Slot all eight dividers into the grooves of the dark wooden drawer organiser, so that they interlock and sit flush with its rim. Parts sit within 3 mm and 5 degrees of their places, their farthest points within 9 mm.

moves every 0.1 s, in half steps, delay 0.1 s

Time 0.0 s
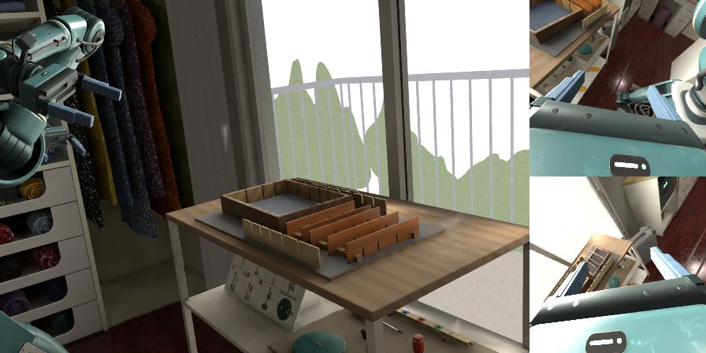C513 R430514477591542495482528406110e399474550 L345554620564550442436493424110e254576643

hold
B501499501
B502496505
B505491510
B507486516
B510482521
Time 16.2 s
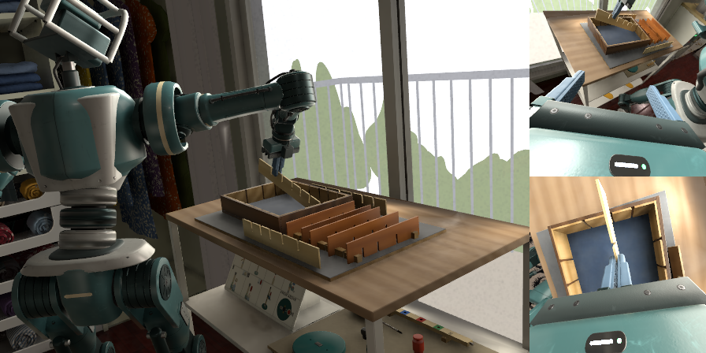C513 R500591643478591535585500552002e518522550 L372554642586550488490493401110e283576610

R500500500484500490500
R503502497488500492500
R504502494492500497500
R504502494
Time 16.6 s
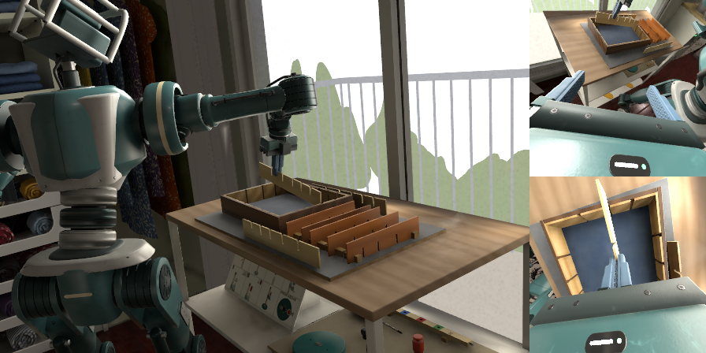C513 R500592643484595526585500552002e519524555 L372554642586550488490493401110e283576610

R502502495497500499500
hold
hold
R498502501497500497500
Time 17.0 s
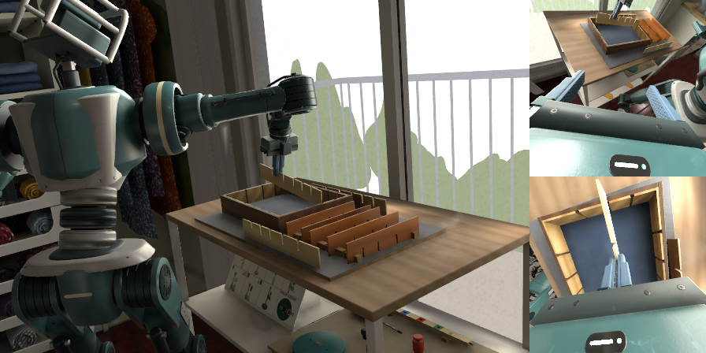C513 R501592642484596524585501552002e519524555 L372554642586550488490493401110e283576610

R498504501493500494500
R499508498490502493500
R501512497491500495500
R503512497494500496500
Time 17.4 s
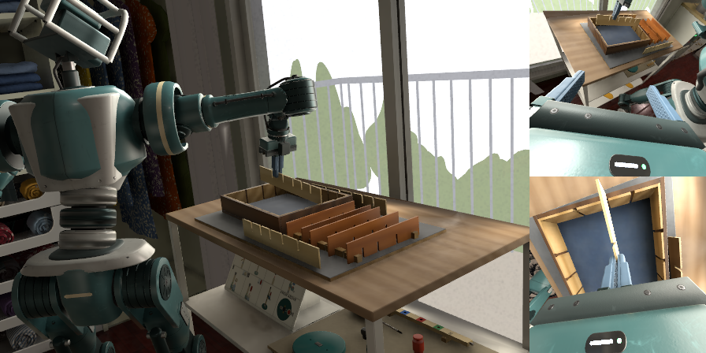C513 R500593642488597520585500552002e519526557 L372554642586550488490493401110e283576610

R503512497494500496500
R499512498494500496500
R498512501
R499510503497500497500
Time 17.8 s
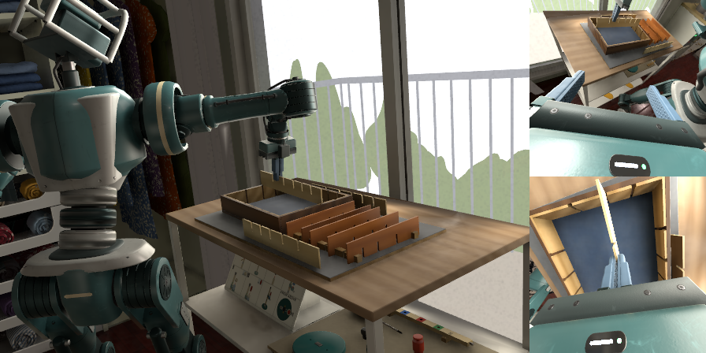C513 R500596642490598516585501552002e519527559 L372554642586550488490493401110e283576610

R499508503
hold
R500502500500500500500
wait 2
R500500500500500500511
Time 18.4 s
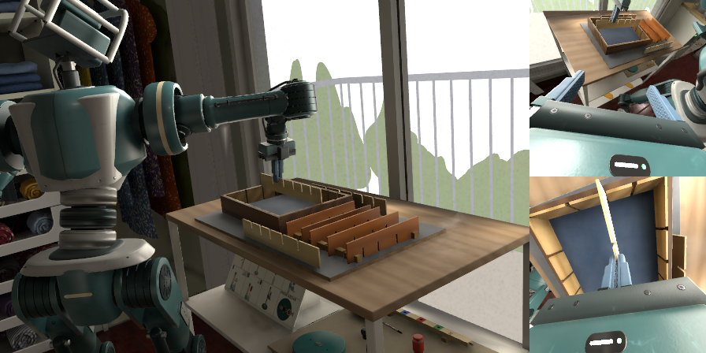C513 R500597642491599514585500552002e519528561 L372554642586550488490493401110e283576610

hold
hold
hold
R505500496505500502500
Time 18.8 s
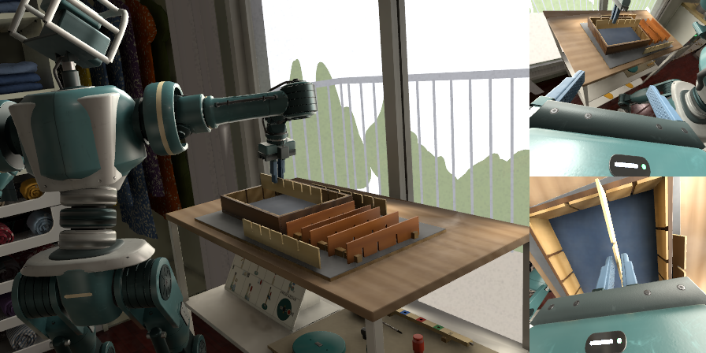C513 R500597642491599514585500552013e520528561 L372554642586550488490493401110e283576610

R509502485512500508500
R514504474519500513500
R519504465525500515500
R522502461525500517500
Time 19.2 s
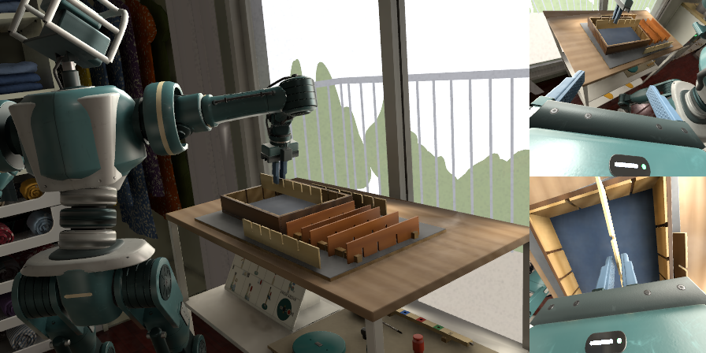C513 R502598639486597521585501552013e519524555 L372554642586550488490493401110e283576610

R521502464525498517500
R517500470522500514500
R514500478518500510500
R509500485511500506500
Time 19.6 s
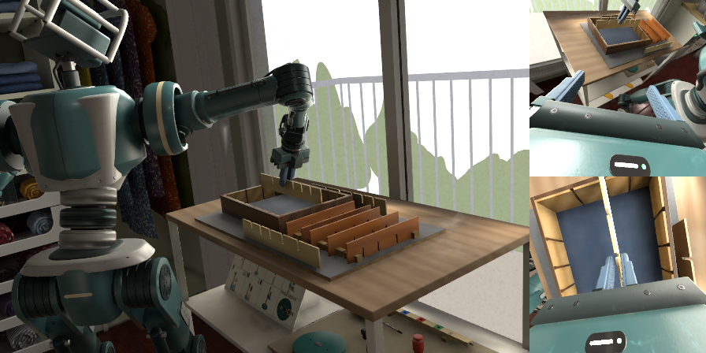C513 R507598632476589538585501552013e516517542 L372554642586550488490493401110e283576610

hold
hold
hold
R500500500500500500487
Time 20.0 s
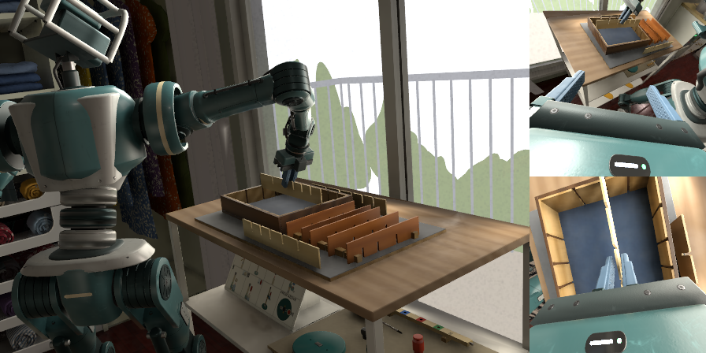C513 R508598630474587543585500552013e515517539 L372554642586550488490493401110e283576610

hold
hold
hold
hold
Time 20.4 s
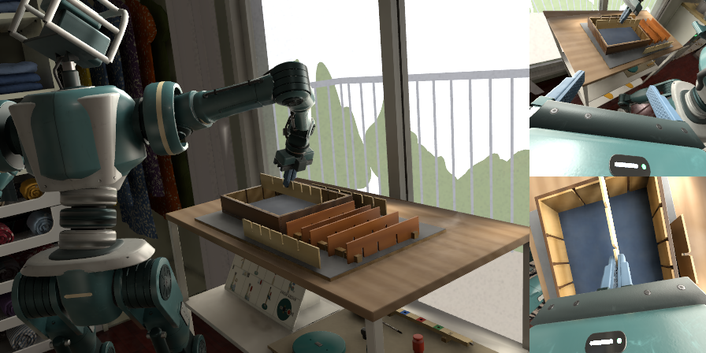C513 R508598630474587543585500552003e515517539 L372554642586550488490493401110e283576610

hold
R500502500
R500504500
R500506500
R500508500
hold
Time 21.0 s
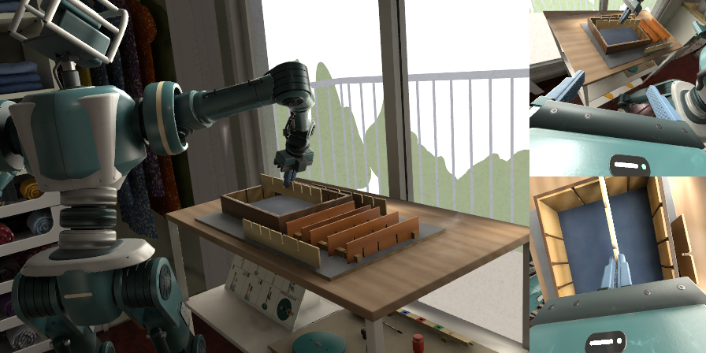C513 R508599630474587543585500552002e515517540 L372554642586550488490493401110e283576610

hold
hold
R500506500
R500512500
R500518500
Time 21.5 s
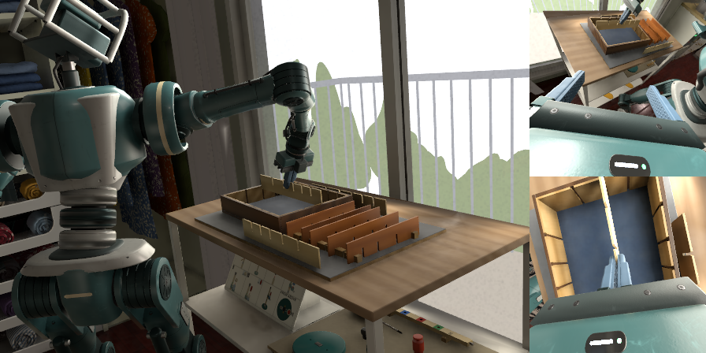C513 R508600630474587543585500552002e515517540 L372554642586550488490493401110e283576610

R500524500
R500528500
R500532500
R500532500
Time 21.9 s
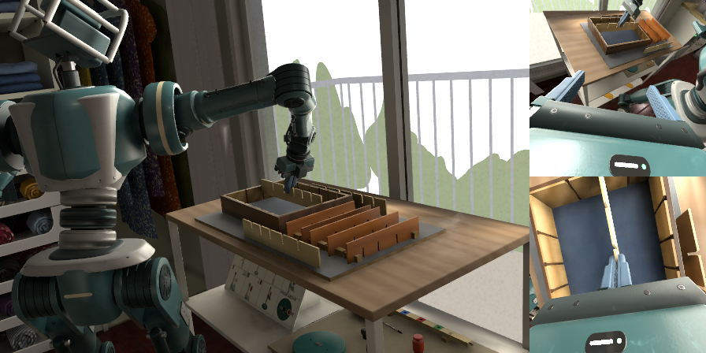C513 R508604630474586543585500552002e516518542 L372554642586550488490493401110e283576610

R500530500
R500526500
R500520500
R500518500
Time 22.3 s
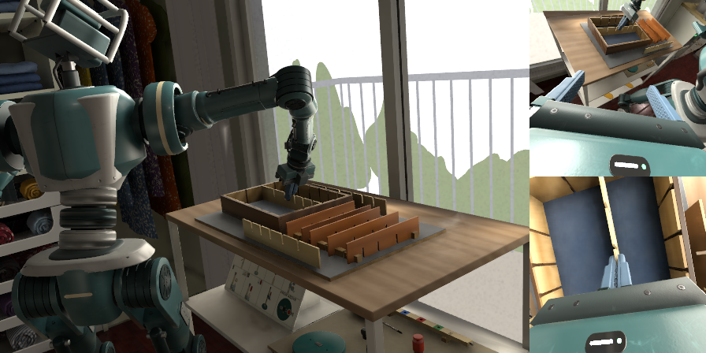C513 R508609630474587543585500552002e516519544 L371554642586550488490494401110e283576610

hold
hold
R499510498
R499502498498500501513
R500500500
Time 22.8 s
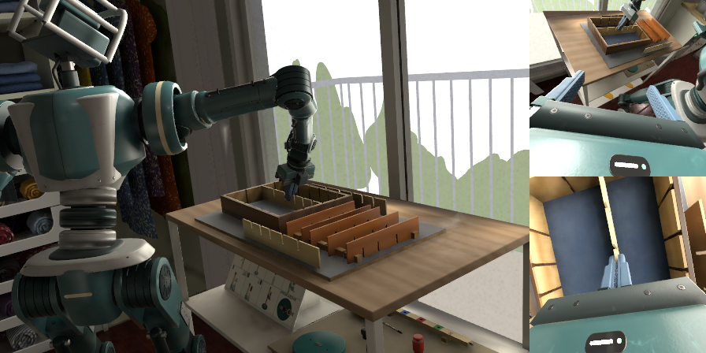C513 R508609630474587543585500552002e516519544 L371554642586550488490494401110e283576610

hold
hold
R500494500502500499507
R500480500
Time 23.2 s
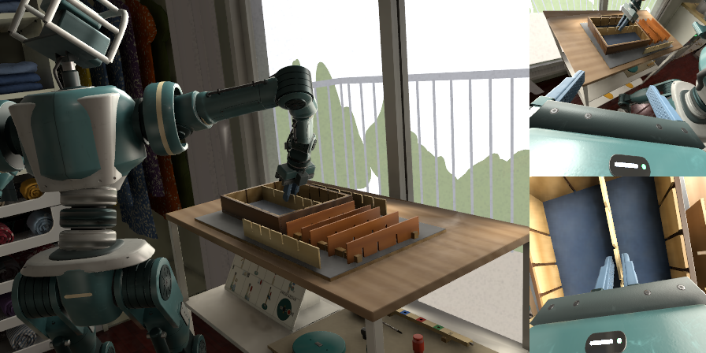C513 R508609630474587542585501552015e516519544 L372554642586550488490493401110e283576610

R500460500
R506440499e490492474
R517432499
R552444498501498502500
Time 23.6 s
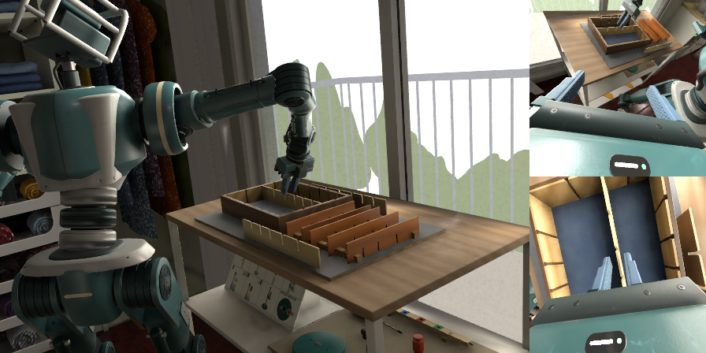C513 R508602630474587542585500552022e515517541 L372554642586550488490493401110e283576610

R586466496
R606488496500496500500
R610504496500496500500
R606512496500496500500
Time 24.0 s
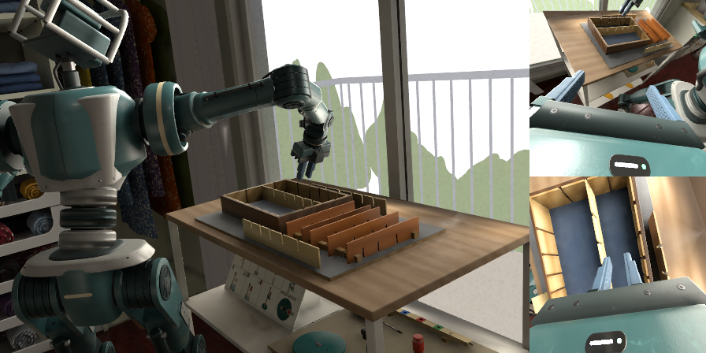C513 R524593630473586542584500554022e515519539 L372554642586550488490493401110e283576610

R600514494
R586518496500498500500
R567522498
R541526499
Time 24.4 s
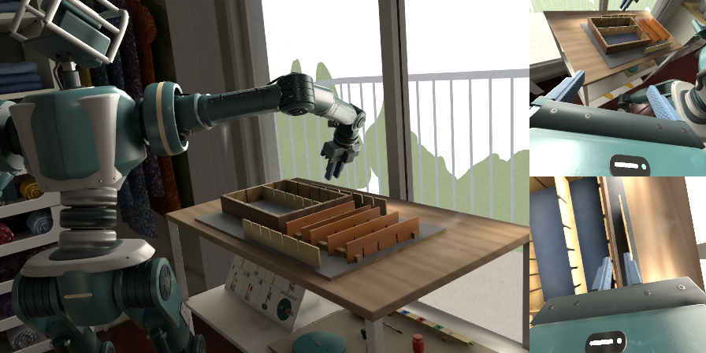C513 R544596629471586542583501556022e518524548 L372554642586550488490493401110e283576610

R521524497499500498500
R508516498
hold
hold
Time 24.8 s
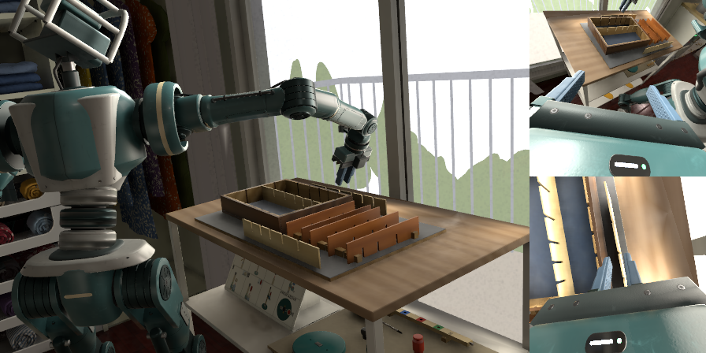C513 R550601629471586541583501556022e519527553 L372554642586550488490493401110e283576610

hold
R502516499
R503530497
R503538497502500499500
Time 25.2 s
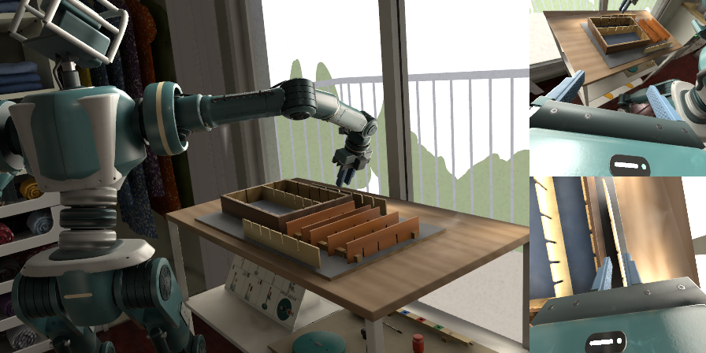C513 R550603628472587541583500556022e519527553 L372554642586550488490493401110e283576610

R504536498
R502532499
R500524500
R500514500
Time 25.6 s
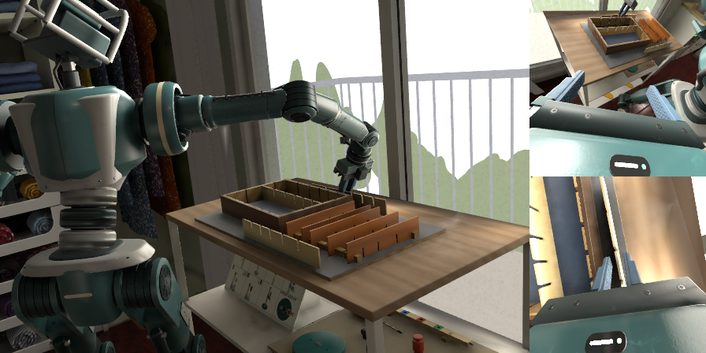C513 R551610628472586542583500556022e519528556 L372554642586550488490493401110e283576610

R500504500
hold
R500500500500500500478
R500500500
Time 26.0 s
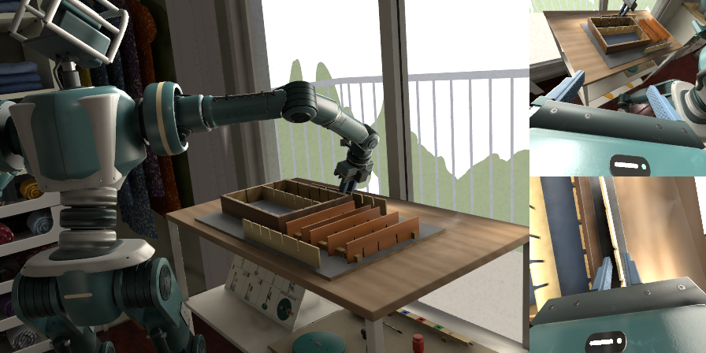C513 R551611628472586542583500556021e519529556 L372554642586550488490493401110e283576610

hold
hold
hold
hold
R500484500
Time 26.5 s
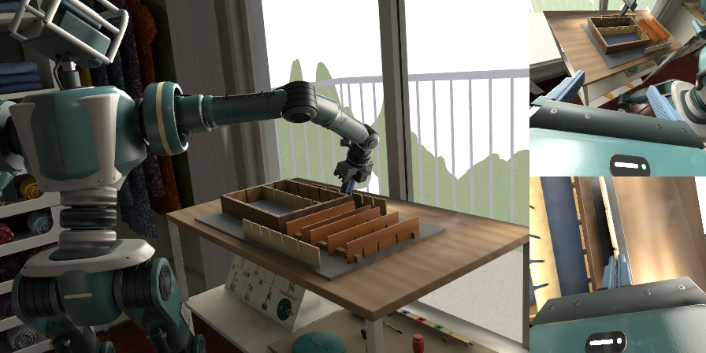C513 R551611628472586542583500556002e519529557 L372554642586550488490493401110e283576610

R500464500
R500444500
R497430499
R484418499e493482461
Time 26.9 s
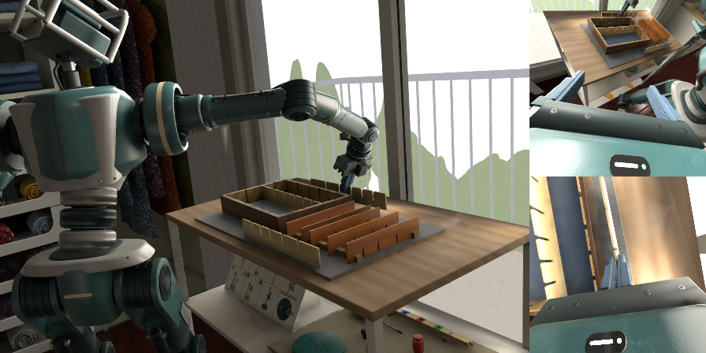C513 R551605628472586542583500556002e519527554 L372554642586550488490493401110e283576610

R466414498e488480449
R434438495498502501500e485478443
R405466490498502501500
R390490491500502500500
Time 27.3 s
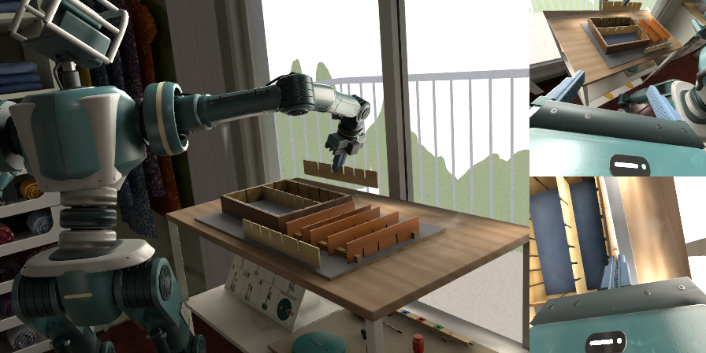C513 R544589627473587542583500555002e517523544 L372554642586550488490493401110e283576610

R388500490500502500500
R388504490498502501500
R388506490498502501500
R392508490e486480478
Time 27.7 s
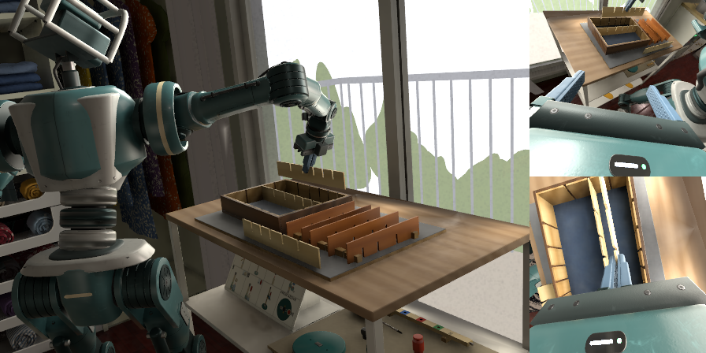C513 R521588625474587542584500554002e512516534 L372554642586550488490493401110e283576610

R399510491501502502500e488484483
R415514493
R433518493498500501500
R459520497498500501500
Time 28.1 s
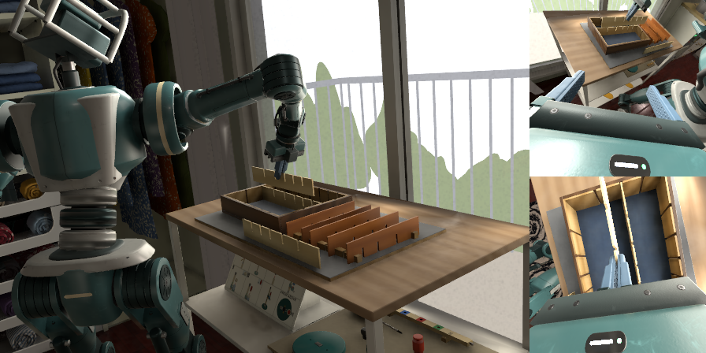C513 R500590623474587542585500552002e510512530 L372554642586550488490493401110e283576610

R478522499
R491514500
R497506499
hold
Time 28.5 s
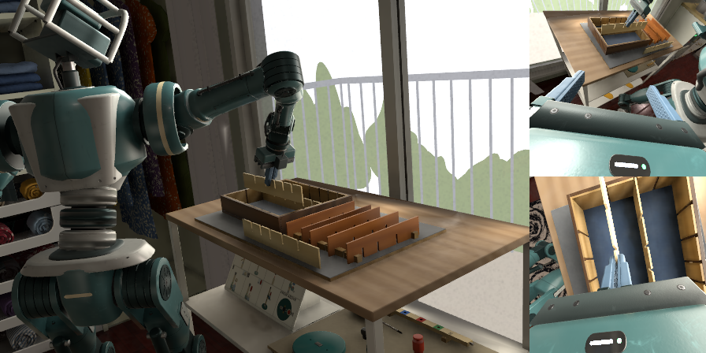C513 R494594622474587541585501552002e510511532 L372554642586550488490493401110e283576610

hold
R502504499
R503508497
R503510497
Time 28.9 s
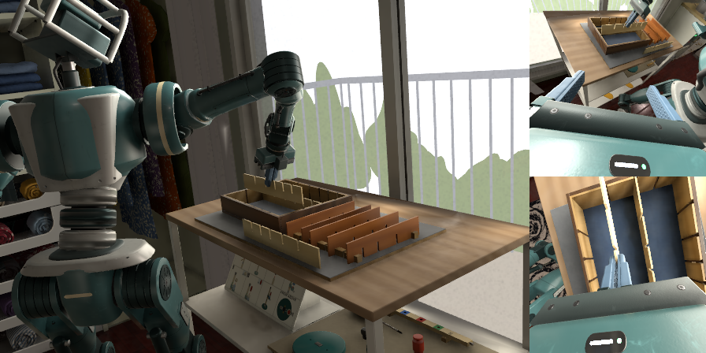C513 R494594622474587541585501552002e510511532 L372554642586550488490493401110e283576610

R502510499
R500510500
R498510501
R498508501
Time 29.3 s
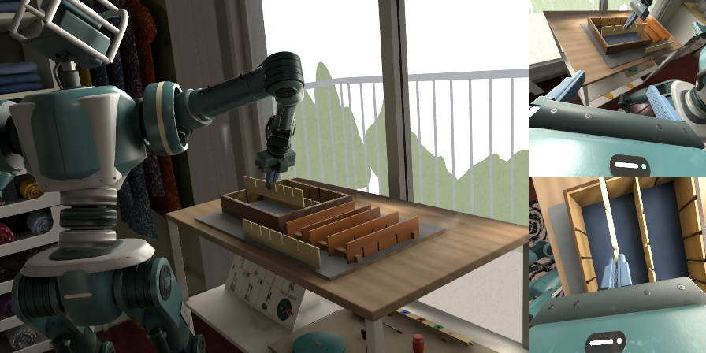C513 R494596622474587542585501552002e511511533 L372554642586550488490493401110e283576610

R497506503
R499506503499500498500
R500508500
R501510497
